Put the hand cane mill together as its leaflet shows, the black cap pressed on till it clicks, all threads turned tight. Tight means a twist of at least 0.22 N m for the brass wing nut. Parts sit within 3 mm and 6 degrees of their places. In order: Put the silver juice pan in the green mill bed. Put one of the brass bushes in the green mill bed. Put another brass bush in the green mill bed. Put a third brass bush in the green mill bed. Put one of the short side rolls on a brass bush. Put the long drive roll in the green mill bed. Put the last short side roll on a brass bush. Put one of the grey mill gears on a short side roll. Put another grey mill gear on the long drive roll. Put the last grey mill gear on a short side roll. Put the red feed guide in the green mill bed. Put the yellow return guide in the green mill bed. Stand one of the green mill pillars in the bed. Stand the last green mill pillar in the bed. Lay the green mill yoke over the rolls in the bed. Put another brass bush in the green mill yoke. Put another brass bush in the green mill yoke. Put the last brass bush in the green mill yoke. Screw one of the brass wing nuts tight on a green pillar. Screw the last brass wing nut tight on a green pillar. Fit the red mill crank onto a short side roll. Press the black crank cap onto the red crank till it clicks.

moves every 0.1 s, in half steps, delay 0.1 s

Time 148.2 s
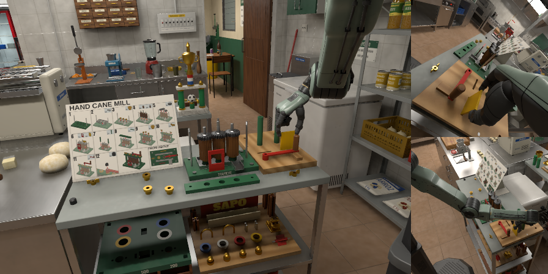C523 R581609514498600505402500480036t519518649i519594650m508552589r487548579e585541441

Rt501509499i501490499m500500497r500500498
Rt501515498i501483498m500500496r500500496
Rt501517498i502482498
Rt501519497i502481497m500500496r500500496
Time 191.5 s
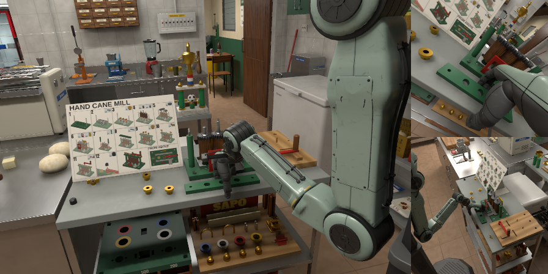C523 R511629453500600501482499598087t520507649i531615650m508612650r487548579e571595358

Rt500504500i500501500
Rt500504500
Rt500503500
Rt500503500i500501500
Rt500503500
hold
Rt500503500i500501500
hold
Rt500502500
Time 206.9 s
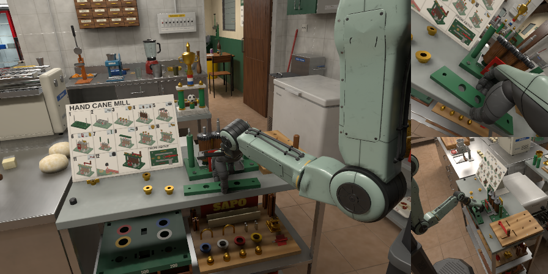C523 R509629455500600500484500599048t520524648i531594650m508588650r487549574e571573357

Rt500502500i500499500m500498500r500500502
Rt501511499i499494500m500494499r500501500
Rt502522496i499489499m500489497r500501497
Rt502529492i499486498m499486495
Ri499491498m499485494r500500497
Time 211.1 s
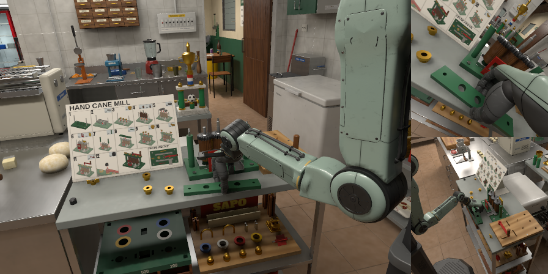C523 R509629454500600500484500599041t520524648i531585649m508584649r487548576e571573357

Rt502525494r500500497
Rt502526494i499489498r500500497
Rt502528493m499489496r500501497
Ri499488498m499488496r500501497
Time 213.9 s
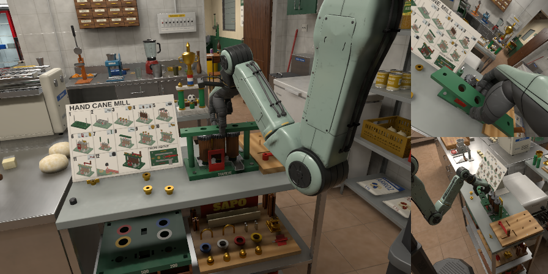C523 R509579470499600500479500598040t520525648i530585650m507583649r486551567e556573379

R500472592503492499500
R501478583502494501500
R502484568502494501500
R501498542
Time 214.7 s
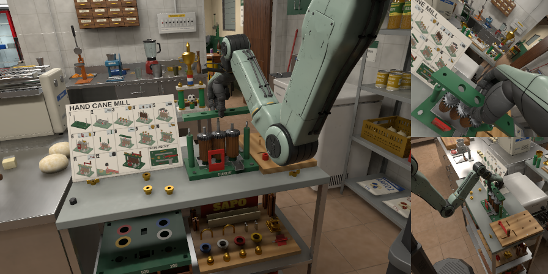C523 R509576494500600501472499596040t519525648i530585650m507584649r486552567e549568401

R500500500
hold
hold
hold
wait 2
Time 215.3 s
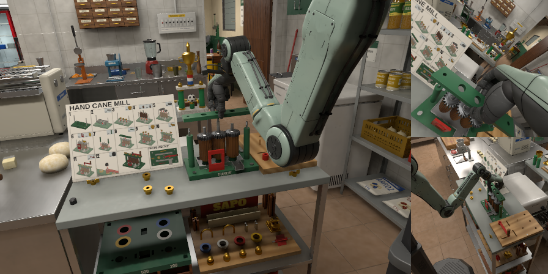C523 R509576494499600501472499596040t519525648i530585650m507584649r486552567e549569400

R501500498
R501506498499500502500
R501516498
R501524498
R501524498
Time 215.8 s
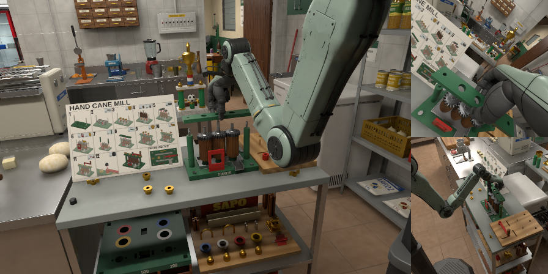C523 R509579494498600501472499596040t519525648i530585650m507584649r486552567e550569399

R501520498
R500512500
hold
hold
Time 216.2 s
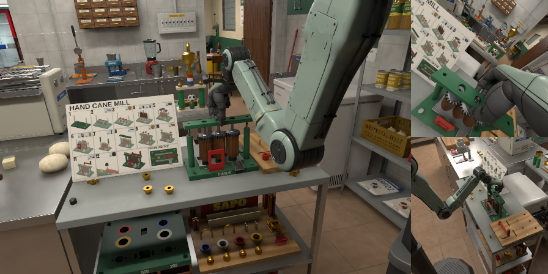C523 R509584494498600501472499596040t519525648i530585650m507584649r486552567e551570397

hold
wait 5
R501500498
R501504498
R500508500
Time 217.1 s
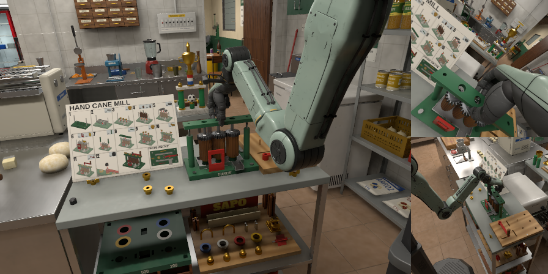C523 R509584494498600501472499596040t519525648i530585650m507584649r486552567e551570396

R500508500
R498508499
R498508499
R500506500
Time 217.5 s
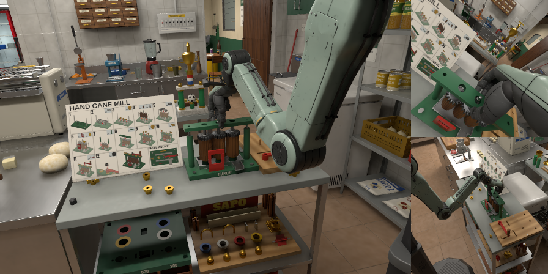C523 R509586494498600501472499596040t519525648i530585650m507584649r486552567e551570395

R501506498
R501508498
R500508500
R500508500
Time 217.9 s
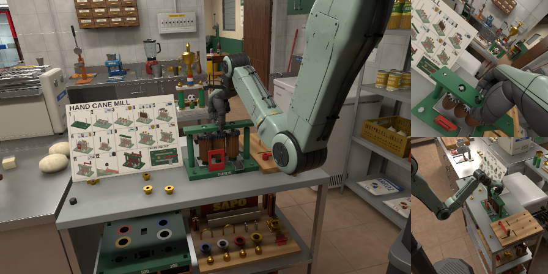C523 R509589494498600501472499596040t519525648i530585650m507584649r486552567e552570394

R501508498
R501508498
R500506500
R500504500
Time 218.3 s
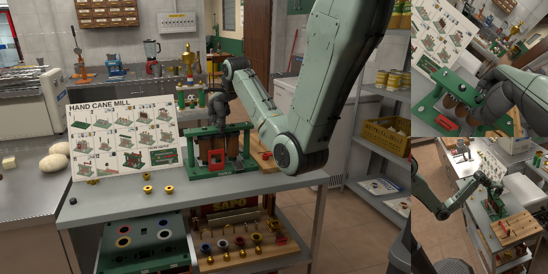C523 R509591494498600501472499596040t519525648i530585650m507584649r486552567e552571393

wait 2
R501502498t500515497i499493498m500493498
Rt501500500i500499500m500499500
Rt500499500i500501500m500501500
hold
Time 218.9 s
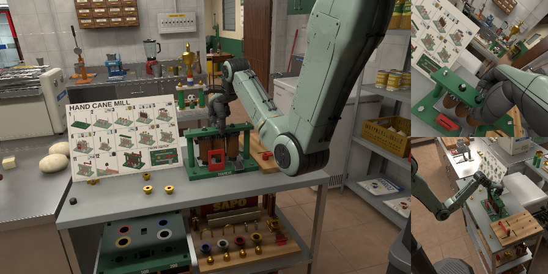C523 R509592494498600501472499596041t519524648i530586650m508584650r486552567e552571393

Rt500499500i500501500m500501500
Ri500501500m500501500
Rt500496500i500505500m500505500r500500501
Rt500495500i500506500m500507500r500498505
Rt500497500i500504500r501497508
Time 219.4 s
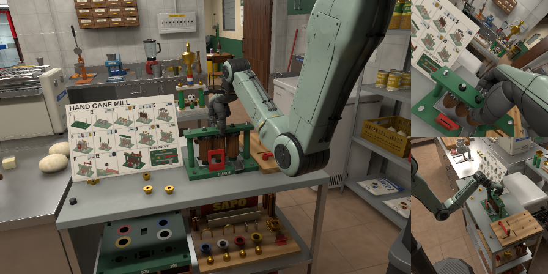C523 R509592494498600501472499596049t519521649i530590650m508588650r486552568e552571393

Rt501500500r501497508
R500490500t500501500r500499506
R500476500t500501500m501500500r500500504
R495460497r500500503
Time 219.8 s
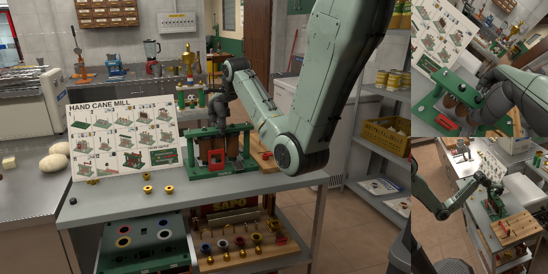C523 R509591494498600501472499596054t520519649i530592650m508593650r486548577e552571393

R488442493500496500500
R466448478500490500500
R438472460500482500500
R418494446501476498500
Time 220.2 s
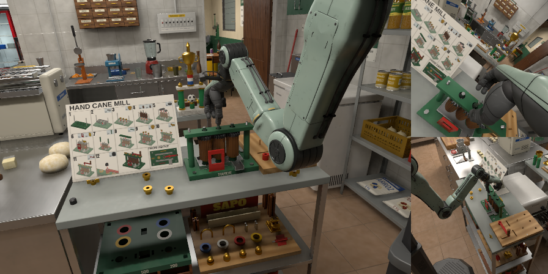C523 R504580490498600501467498594054t520520649i530592650m509593650r487548579e550570397

R414506441499476497500
R414510441498476499500
R415512444499474502500
R416510445499474502500
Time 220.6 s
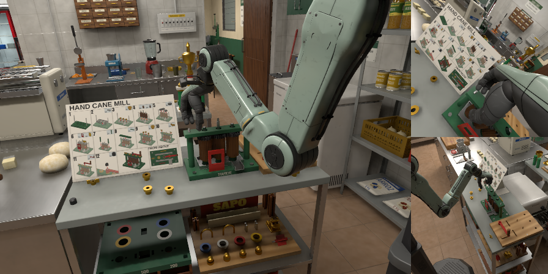C523 R485581477500600501450499587054t520520649i530592650m509593650r487548579e546570393

R415510444499474502500
R413510443500476500500
R413510443498476499500
R415512444497474501500
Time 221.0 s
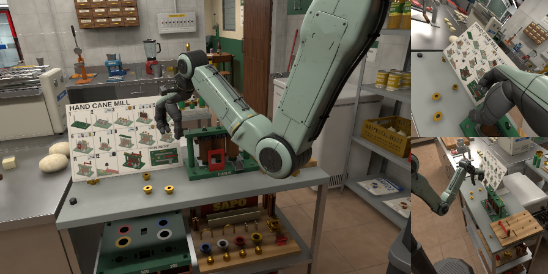C523 R466584465500600501434499575054t520520649i530592650m509593650r487548579e542570391

R416512445499474502500
R427524451499478502500
R445548464499484502500
R466568478499490502500
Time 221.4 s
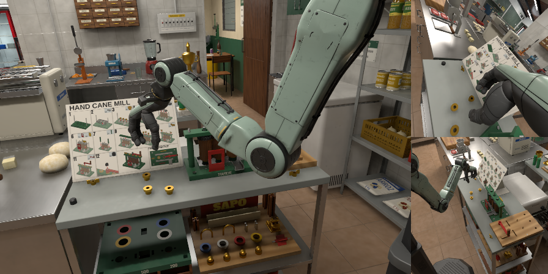C523 R448589453501600500422500563054t520520649i530592650m509593650r487548579e536569390

R489578491
R500584500
R503584502
R503578502
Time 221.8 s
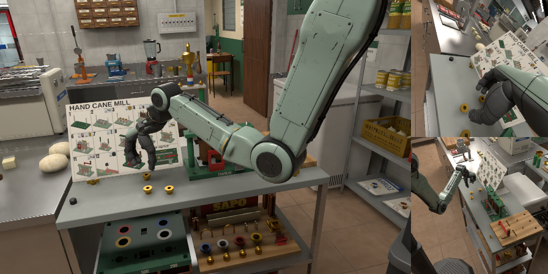C523 R445606451501600500420501560054t520520649i530592650m509593650r487548579e538570387

R502566501
R502546501
R502528501
R502516501
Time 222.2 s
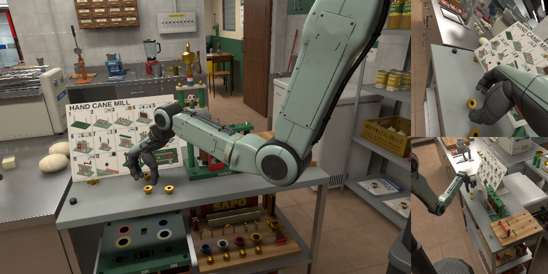C523 R446619451500600500420500560054t520520649i530592650m509593650r487548579e541571386

hold
hold
hold
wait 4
R500508500t500503500i500497500m500497500
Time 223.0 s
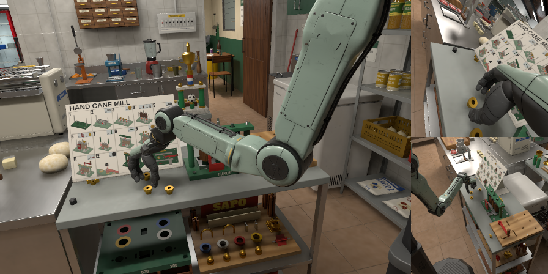C523 R446620452500600500420500560054t520520649i530592650m509593650r487548579e541571385

R500518500t500505500i500495500m500495500
R500526500
R500528500t500504500i500495500m500495500
R500524500t500504500i500496500m500496500
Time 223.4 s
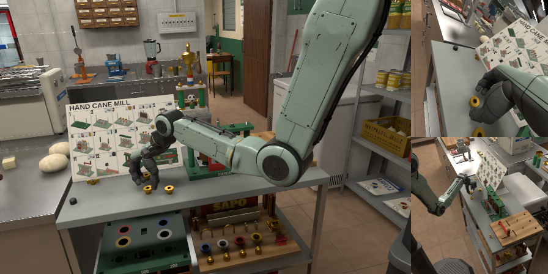C523 R446624452500600500420500560046t520523649i530588650m509588650r487548579e541571385

R500516500
R500508500
Rt500509498i500495499m499495499r500500498
Rt500501500i500499500m500499500r500500501
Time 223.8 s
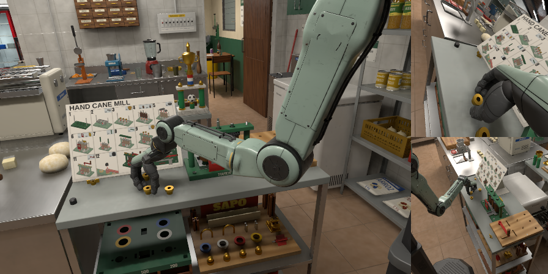C523 R446627452500600500420500560038t520527649i530584650m508585650r487548579e541571385

Rt500505499i500497499m500497499r500500499
Rt500497501i500500501m500500501r500500501
Rt500502501i500497501m500496501
Rt500502501r500500501
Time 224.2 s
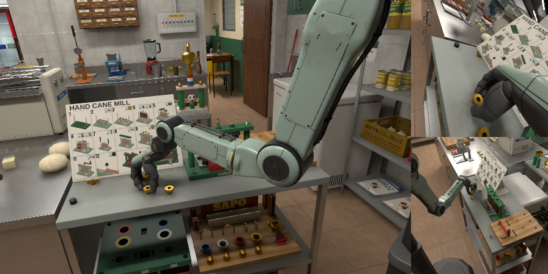C523 R446627452500600500420500560032t520531648i530582650m508582650r487548579e541571385

Rt500504500i500494500m500495500
Rt500505500i500493500m500494500
Rt500505500i500493500m500494500
Rt499500500i500499500m500497500
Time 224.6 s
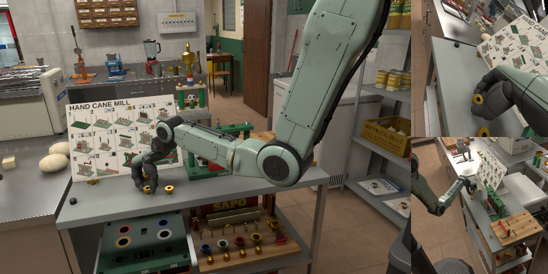C523 R446627452500600500420500560023t520533649i531576651m508576650r487548580e541571385

Rt500507498i500497498m500497498r500500499
Rt501514496i499494497m500495497r500500496
Rt502520494i499491497m499493496
Rr500500496
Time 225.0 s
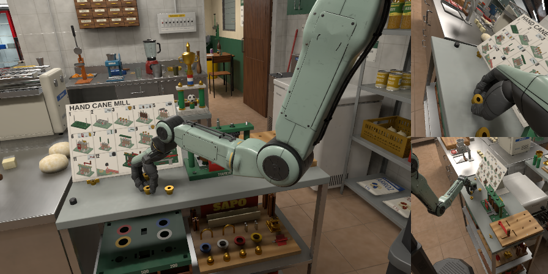C523 R446627452500600500420500560021t520534649i531575650m508575650r487548577e541571385

Ri499490498m499491497r500500497
R500496500i498490497r500500497
R500484500r500500497
R502468501r500501497
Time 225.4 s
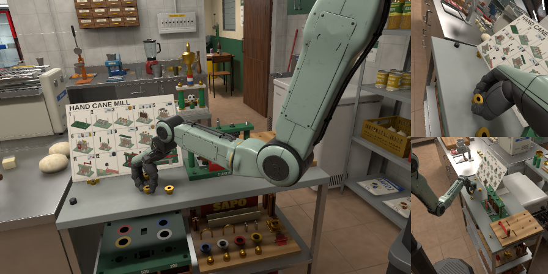C523 R446627452500600500420500560020t520535648i531575650m508575650r487548573e541571385

R505450503500502500500
R511432509500506500500r500501497
R522418517501510498500
R533414526501514498500
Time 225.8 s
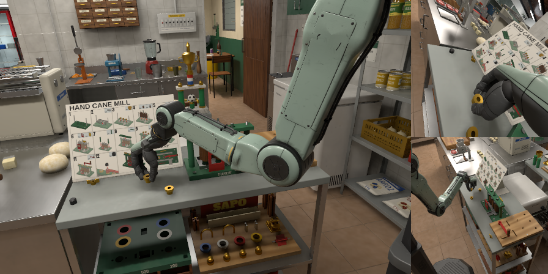C523 R448614453500600500422499563020t520535648i530575650m508575650r487550570e541571385

R546418536498518499500r500501498
R554426543498522499500
R562436549498526499500
R569444553501528498500
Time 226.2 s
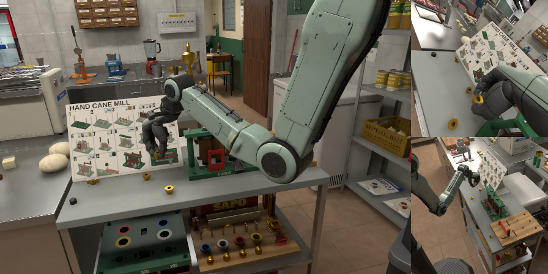C523 R458597461499600500432500574020t520535648i530575650m508575650r487551568e542570387

R569450556501528498500
R571454557499530497500
R573456558499530497500
R573458558501530498500
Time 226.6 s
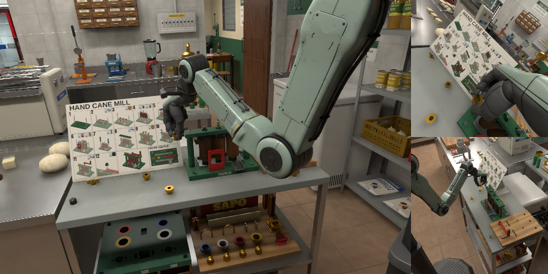C523 R474586473500600500450500587020t520535648i530575650m508575650r487551568e542570392

R573462558501530498500
R572466555500530500500
R566478550501528498500
R554490543501522498500
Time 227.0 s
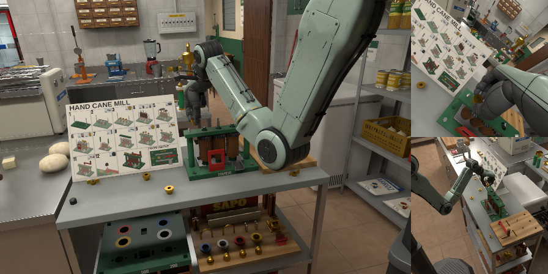C523 R490578486499600500471500596020t520535648i530575650m508575650r487551568e543568397

R532508528501514498500
R513520510
R502520501
R498514499
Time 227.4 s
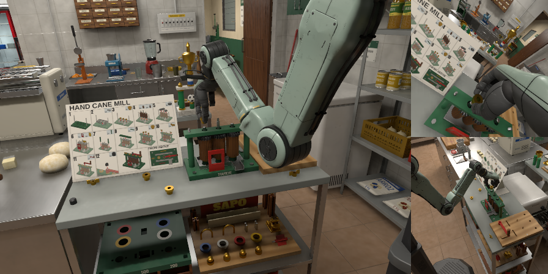C523 R496580491500600500479500598020t520535648i530575650m508575650r487551568e544568399

hold
hold
hold
hold
hold
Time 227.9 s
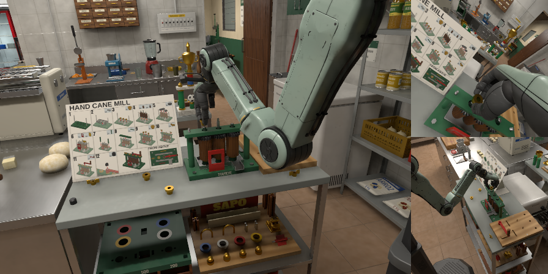C523 R496581490500600500479500598020t520535648i530575650m508575650r487551568e544568398

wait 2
R502502501
R501506498
R501508498
R500508500
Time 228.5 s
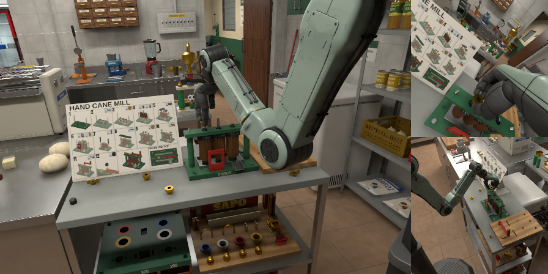C523 R496582490500600500479500598020t520535648i530575650m508575650r487551568e545569398

R500508500
R500508500
R500510500
R501510498
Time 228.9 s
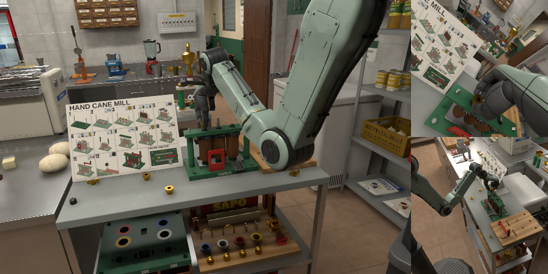C523 R496584491500600500479500598020t520535648i530575650m508575650r487551568e545569397

R501508498
R500508500
R500510500t500517495m500491496r500501500
R500510500
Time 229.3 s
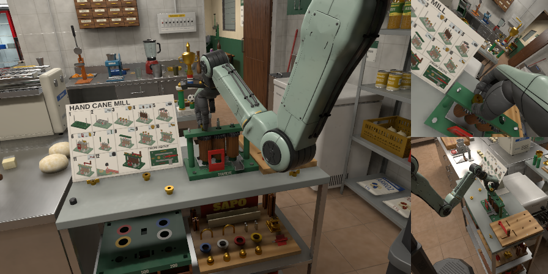C523 R496587490500600500479500598020t520535648i530575650m508575650r487551568e546569396

R500508500
R501508498
R501506498
hold
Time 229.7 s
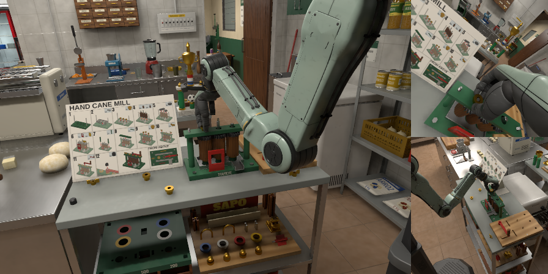C523 R496588490500600501479499598020t519535648i530574650m508575650r487552567e546569395

R501504498500500500500
hold
hold
R500500500500500500500
hold
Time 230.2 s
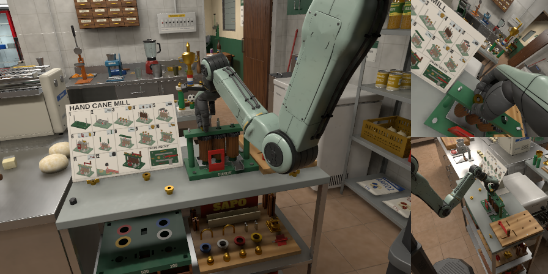C523 R496588491500600501479499598020t519535648i530574650m508575650r487552567e546570395

Rt502518495
hold
Rt501511498i499494499m500495498
Rt500502500i500499500m500499500
Rt500499500i500501500m500501500
hold
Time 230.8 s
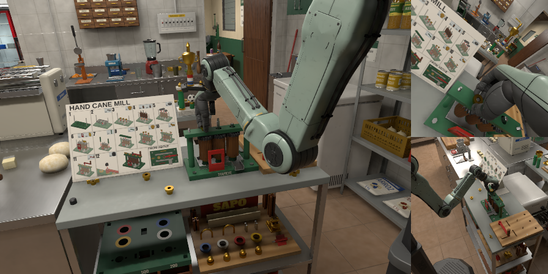C523 R496588491500600501479499598021t519534649i530574650m508575650r487552567e546570395

Ri500501500m500501500
Rt500500499i500501500m500501500
Rt500496500i500505500m500504500
Rt500493500i500510500m500509500r500498505
